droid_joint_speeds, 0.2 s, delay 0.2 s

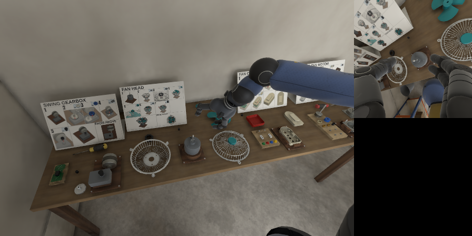R joints 69 69 -73 130 -66 -23 -93, 671 -305 301, 45 22 -86, -45 -78 -44, 83, tips 0 -54 177, 15 52 178, -15 52 178. Torso joints 891. Base. Camera 135 -28 889, 69 -16 -71, -23 -97 0

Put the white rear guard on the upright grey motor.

[0.28, -0.19, -0.37, -0.02, -0.04, -0.02, -0.10, 0.45, 0.000, 0.000, 0.000, 0.000, 0.000, 0.000, 0.000, 0.000, 0.000, 0.000, 0.000, 0.000, 0.00]
